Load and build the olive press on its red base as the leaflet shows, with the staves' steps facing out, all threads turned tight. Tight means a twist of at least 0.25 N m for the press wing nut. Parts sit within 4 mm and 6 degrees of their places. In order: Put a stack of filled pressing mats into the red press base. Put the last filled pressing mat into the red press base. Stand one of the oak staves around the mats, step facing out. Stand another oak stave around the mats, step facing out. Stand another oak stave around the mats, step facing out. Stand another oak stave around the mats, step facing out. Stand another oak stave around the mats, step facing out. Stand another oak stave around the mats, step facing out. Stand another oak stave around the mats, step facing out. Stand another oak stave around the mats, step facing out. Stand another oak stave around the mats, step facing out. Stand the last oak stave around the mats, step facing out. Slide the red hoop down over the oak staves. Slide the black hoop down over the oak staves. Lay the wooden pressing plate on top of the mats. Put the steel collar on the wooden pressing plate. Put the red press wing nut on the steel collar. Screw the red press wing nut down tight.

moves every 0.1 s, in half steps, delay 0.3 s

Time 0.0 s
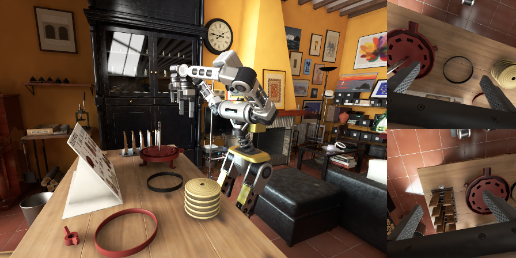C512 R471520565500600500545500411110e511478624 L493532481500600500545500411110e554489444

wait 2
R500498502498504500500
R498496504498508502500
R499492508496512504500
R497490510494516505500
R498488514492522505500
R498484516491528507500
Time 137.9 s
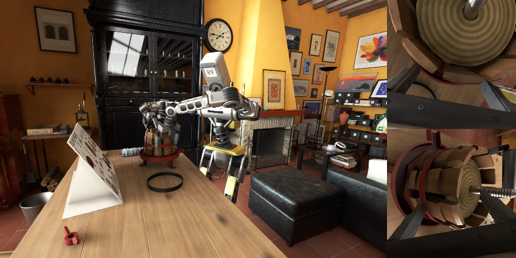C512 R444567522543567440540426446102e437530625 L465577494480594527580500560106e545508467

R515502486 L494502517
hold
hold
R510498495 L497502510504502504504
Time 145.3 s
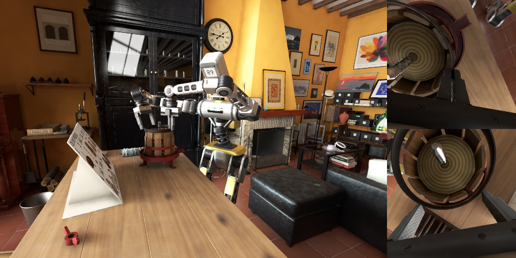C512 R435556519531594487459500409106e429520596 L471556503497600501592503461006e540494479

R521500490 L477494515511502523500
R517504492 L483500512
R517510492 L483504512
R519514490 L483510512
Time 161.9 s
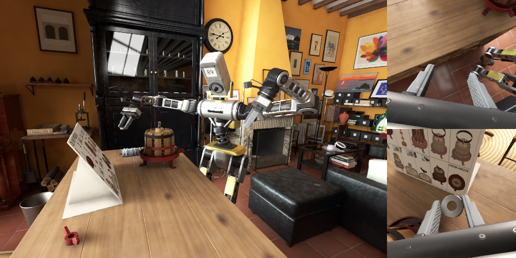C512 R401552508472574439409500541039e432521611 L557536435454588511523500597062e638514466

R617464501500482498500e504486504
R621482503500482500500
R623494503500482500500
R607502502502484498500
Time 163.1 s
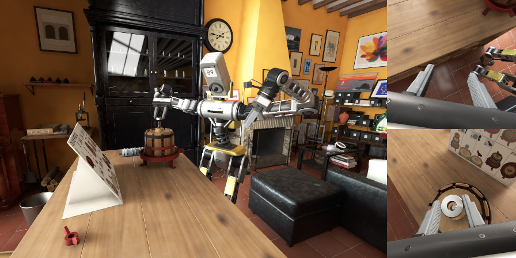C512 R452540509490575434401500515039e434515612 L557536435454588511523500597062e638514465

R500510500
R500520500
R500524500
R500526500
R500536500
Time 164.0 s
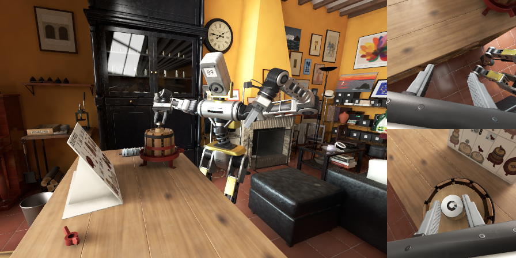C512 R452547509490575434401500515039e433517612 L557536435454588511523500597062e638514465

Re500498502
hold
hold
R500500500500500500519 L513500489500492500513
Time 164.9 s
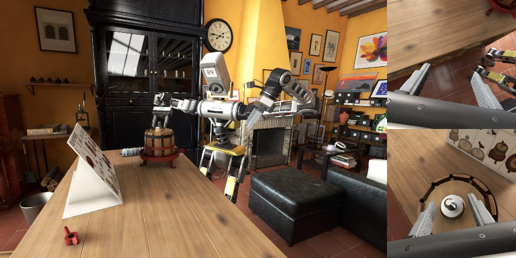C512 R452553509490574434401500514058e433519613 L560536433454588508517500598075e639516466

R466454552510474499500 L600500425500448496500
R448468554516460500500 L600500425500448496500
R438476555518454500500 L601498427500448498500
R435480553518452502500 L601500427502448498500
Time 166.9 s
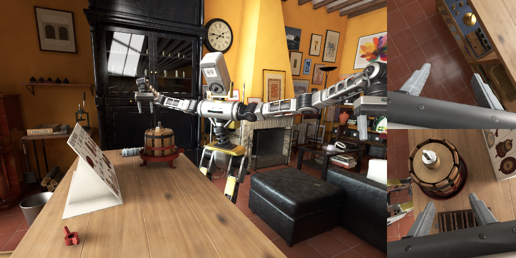C512 R428536536521588458411500455062e436520620 L639535377485591460406500534075e636513465

B500500482
B500500476
R498500502 L498498498 B500500471
B500500466
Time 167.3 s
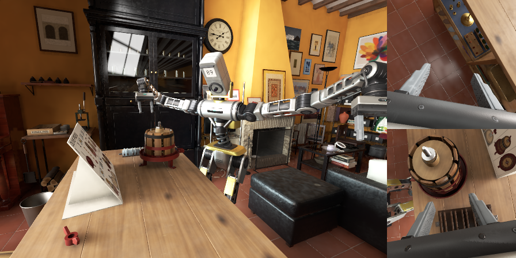C512 R427536539520588457410500457062e437520623 L634535375484591461407500537075e634513463

L498500500 B500500462
B500500457
L500500500 B500500452
B500500447
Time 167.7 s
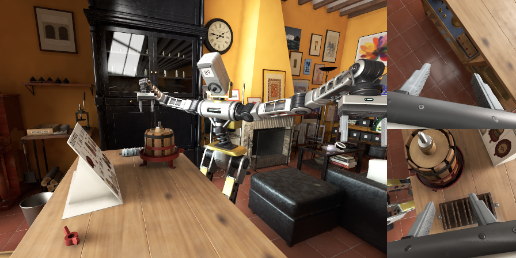C512 R425536552516588455406500466062e442520633 L615535368481591462411500546075e625513456

L498500500 B500500444
B500500440
L500500500 B500500436
R500500502 B501500432
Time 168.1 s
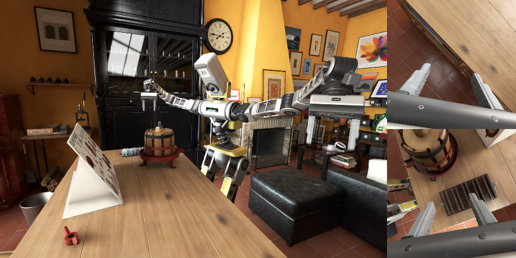C512 R424536571509588453402500481062e453520648 L584535361475591466419500558075e608513447

B501500429
L498500500 B500500427
B500500424
B500500421
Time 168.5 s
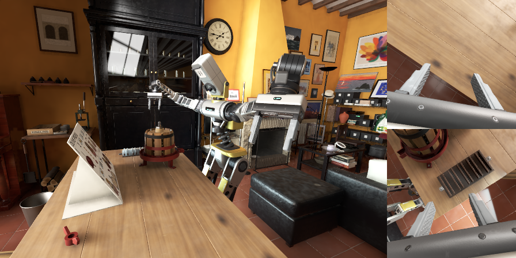C512 R428536597500588453400500501062e471520666 L543535359469591471432500573075e584513439

B500500419
B500500418
B501500417
B501500416
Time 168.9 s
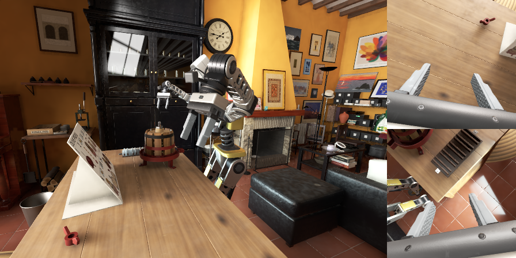C512 R437536622490588454402500521062e497520683 L501535366464591478448500586075e554513436

L498500500 B500500415
B500500415
B500500415
B500500415
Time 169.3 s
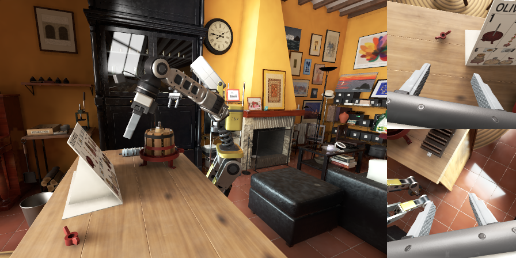C512 R455536650478588458411500545062e528520693 L452535386459591488472500596075e521513440

B500500415
B501500417
B501500418
B500500420
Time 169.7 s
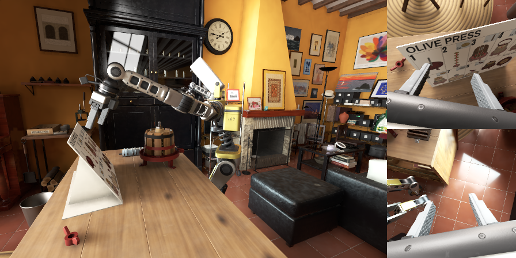C512 R484536675467588466428500569062e562520696 L404535423458591500501500600075e490513453

B500500422
L502498498 B500500424
B500500427
B500500430
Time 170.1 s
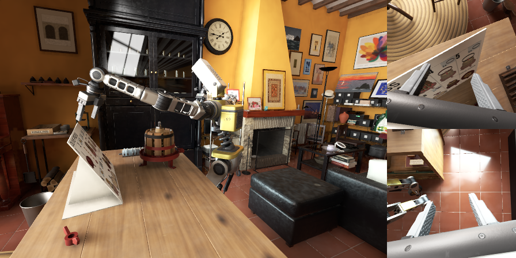C512 R513536689460588475447500585062e594520690 L374535465459591511526500597075e464513472

B501500433
B501500436
B500500440
L500500498 B500500444
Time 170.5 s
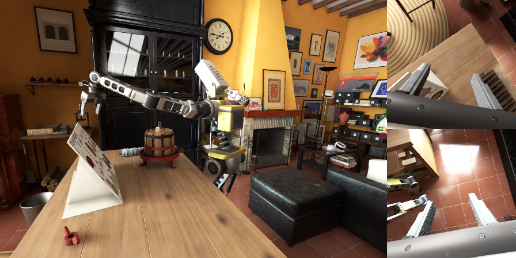C512 R542536695455588484467500594062e621520677 L356535507463591520546500589075e445513495

B500500448
R498500500 B500500453
L500500500 B500500457
L502500498 B500500462
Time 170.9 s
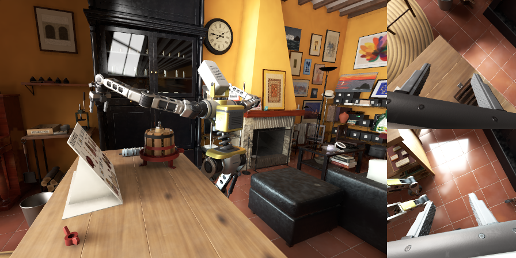C512 R565536695453588493484500599062e641520663 L349535543467591526561500579075e434513516

B500500467
L500500498 B500500472
B500500477
R498500500 B500500483
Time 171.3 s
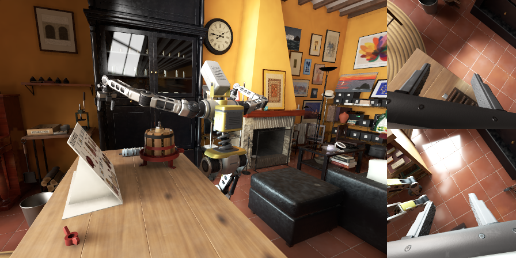C512 R581536693452588499497500600062e653520651 L348535569470591530571500571075e428513533

L500500498 B500500488
B500500493
B499500497
B493500499
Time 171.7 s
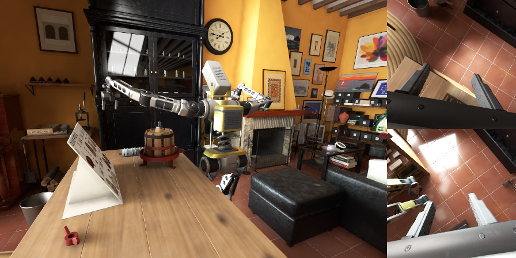C512 R589536691453588502503500600062e659520643 L348535582472591532575500566075e426513542

B482500499
B471500498
B461500498
B453500497
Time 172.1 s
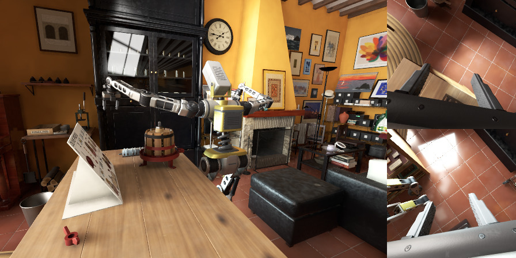C512 R590536690453588502504500600062e660520641 L349535583473591532576500565075e426513542

B446500496
B440500495
B436500495
B434501495
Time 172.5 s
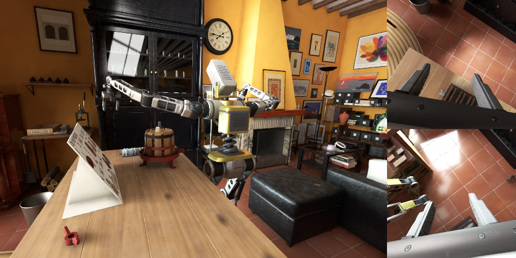C512 R599536672453588502505500600062e667520626 L356535567473591532576500565075e432513528

B434501495
B435500496
B438500496
B443500496
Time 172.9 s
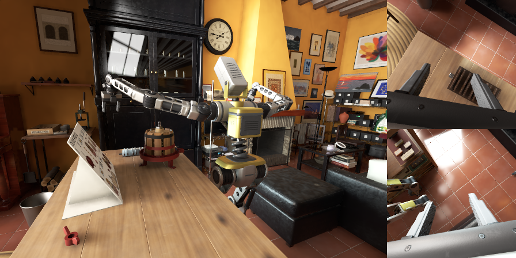C512 R611536645453588503507500600062e678520598 L367535544473591533577500563075e442513505

B449500496
B456500497
B465500497
B475500498
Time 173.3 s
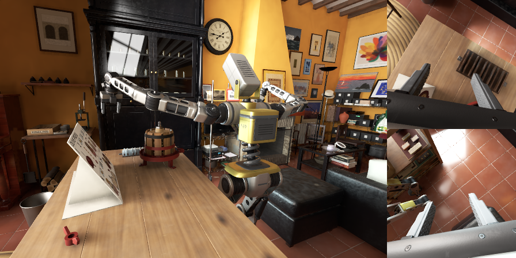C512 R622535619453588504508500600062e689520571 L377535521474590533578500562075e452513481

B485500499
B495500501
B500500508
B501500519
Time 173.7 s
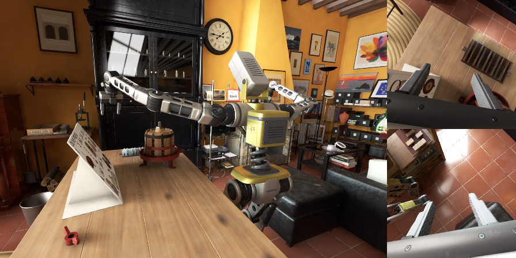C512 R628535606453588504509500600062e695520555 L382535510474590534579500562075e458513467

B500500530
R498500498 L499500494 B500500541
B500500551
R498500500 L498500498 B500500560
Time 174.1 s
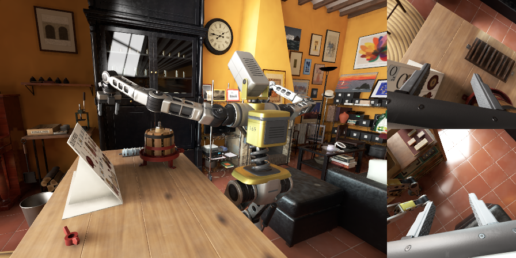C512 R624536607453588502505500600062e694520557 L381535502473591532576500565075e459513462

R498498500 L500500498 B499500567
L500500498 B499500572
B500500575
L500500498 B500500577
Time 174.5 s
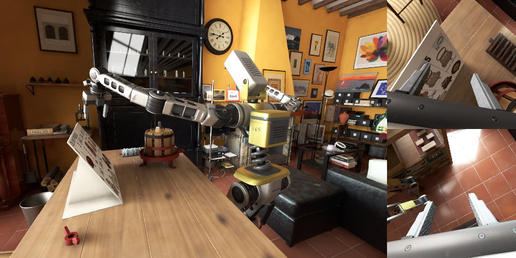C512 R602536612453588495488500599062e681520573 L381535468468591527565500576075e463513444

B500500577
R500500498 B500500575
Re502492498 B500500572
L500500502 B500500567
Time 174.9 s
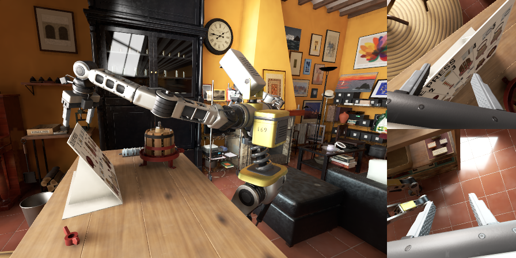C512 R572536612455588484466500594062e658520592 L390535420462591519545500589075e475513416

L500500502 B500500559
B500500550
R502500502 B500500541
L498500502 B500500530
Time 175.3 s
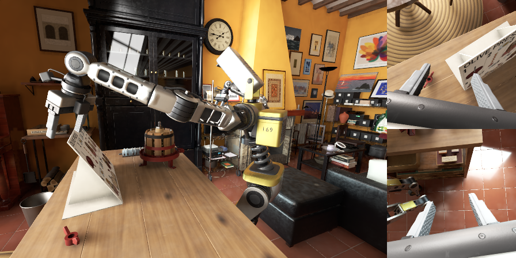C512 R545536606460588475447500585062e633519604 L408535380459591511525500597075e492513393

L498500502 B500500519
hold
R502500502 L498500504
hold
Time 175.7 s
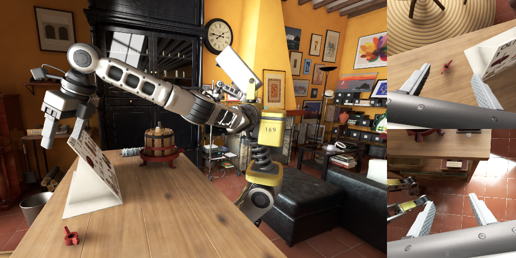C512 R531535600463588470437500578062e617519609 L420535360458591506514500599075e505513382

hold
hold
L500518500
L500542502
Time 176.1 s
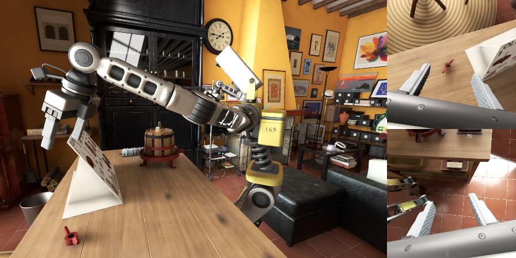C512 R531536600463588470437500578062e615519610 L421535360458591506514500599075e506513381

L498576500
L498604502
L498620504
L498624504
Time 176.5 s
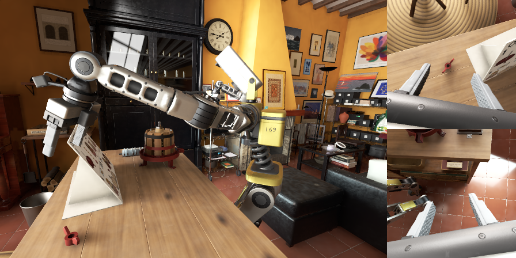C512 R531535600463588470437500578062e615519610 L421541360458591506514500599075e507516379

L498624502500502500500
L498624504
L498620504
L498610502
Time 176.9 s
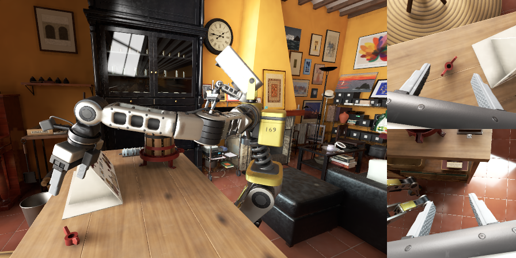C512 R531535600463588470437500578062e615519610 L420568361458591506514500599075e512527374

L498582500
L498552502
L500526500
L500508500
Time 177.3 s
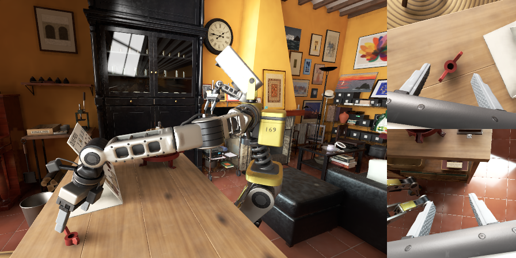C512 R531535600463588470437500578062e615519610 L420593362458591506514500599075e512530374

hold
hold
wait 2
L500498502
hold
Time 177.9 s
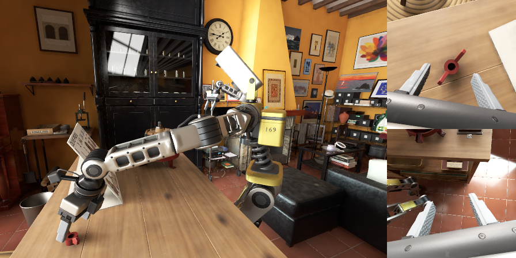C512 R531536600463588470437500578062e615519610 L420598362458591506514500599075e511530375

hold
hold
L496512500
L490524501
Re500498500 L486536502e474510519
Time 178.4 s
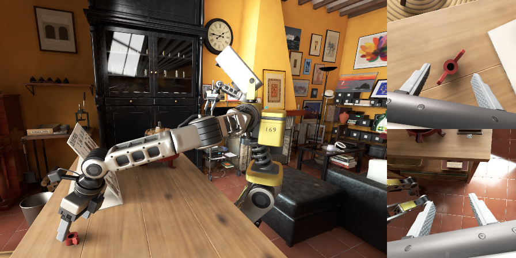C512 R531535600463588470437500578062e615519610 L420597362458591506514500599075e511530375

L484542502
L486538502
L488524501
L494512501
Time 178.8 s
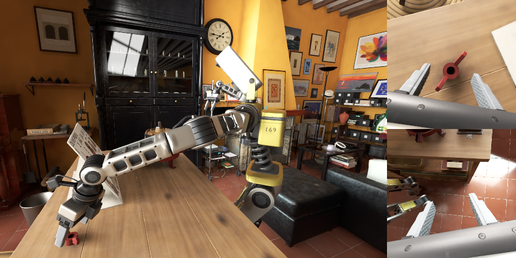C512 R531536600463588470437500578062e615519610 L417603362458591506514500599075e507531377

L498504500500500502460
L500500500500500500460
L500500500500500500460
L500500500500500500460
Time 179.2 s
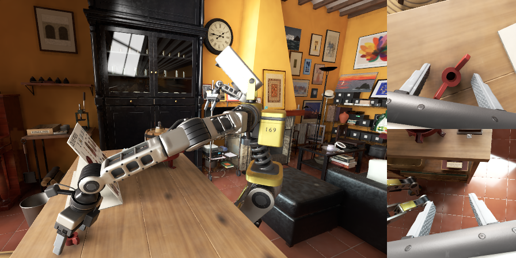C512 R531535600463588470437500578062e615519610 L415608362458591506514500599075e502533381

hold
hold
L500496500
L500482500
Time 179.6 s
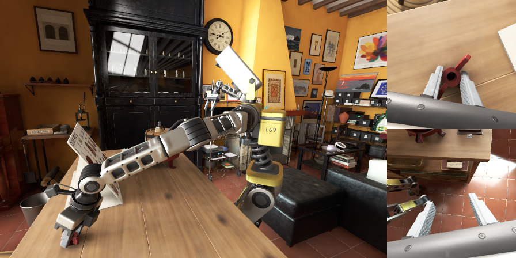C512 R531536600463588470437500578062e615519610 L415608362458591506514500599031e502533381

L502462504
L516444518500506500500
L535436540500512500500
L553442565500518500500
L567452581500524500500
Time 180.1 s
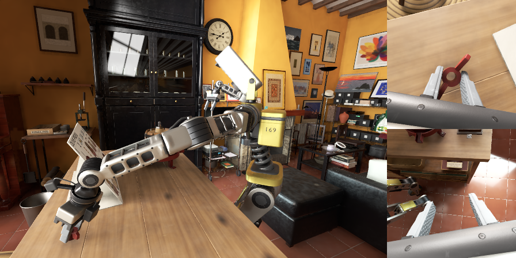C512 R531536600463588470437500578062e615519610 L416603363458591506515500599031e504532380

L574456588500526500500
L576458590502526500500
L577458592502526498500
L577460592500526498500
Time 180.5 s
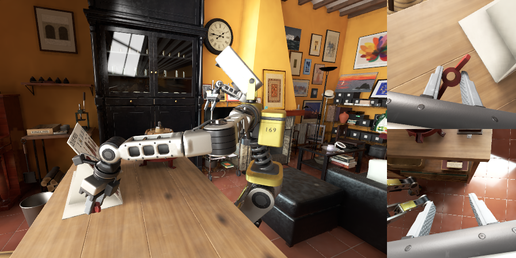C512 R531535600463588470437500578062e615519610 L426592376459590511527501596031e520533370

L577460592500528498500
L577460592502528498500e528512495
L575460594502528498500e516512498
L571460597502528498500
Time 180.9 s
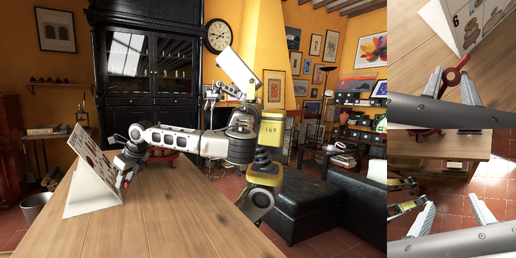C512 R531535600463588470437500578062e615519610 L442582395461590518545501590031e533537366

L562458602502528498500
L548456609502528498500
L535456613500530498500
L523456614500530498500
